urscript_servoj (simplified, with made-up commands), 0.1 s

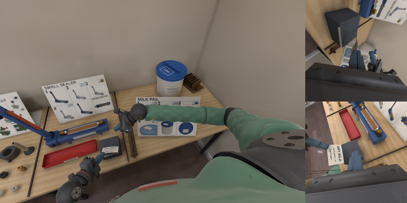R joints 32 39 -66 124 -131 54 -6, 532 51 201, 16 68 -71, 97 -22 0, 0. L joints -36 15 -5 136 -139 42 70, 425 153 163, 71 -53 -47, 52 -6 85, 0. Torso joints 923. Base. Head -20 50. Camera 126 -28 878, 60 -22 -77, -34 -94 0
right: servoj([0.5635, 0.6783, -1.1594, 2.1617, -2.2802, 0.9397, -0.1057])
right: rq_move(255)
left: servoj([-0.6354, 0.2669, -0.0816, 2.3709, -2.4334, 0.7261, 1.2248])
left: rq_move(255)
set_torso([0.923])
set_base([0.000, 0.000, 0.0000])
set_head([-0.3487, 0.8735])

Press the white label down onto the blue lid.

right: servoj([0.5762, 0.7371, -1.1007, 2.2076, -2.2596, 0.9607, -0.0458])
left: servoj([-0.5367, 0.2518, -0.1181, 2.4089, -2.4627, 0.8499, 1.2747])
set_base([0.000, 0.000, 0.0001])
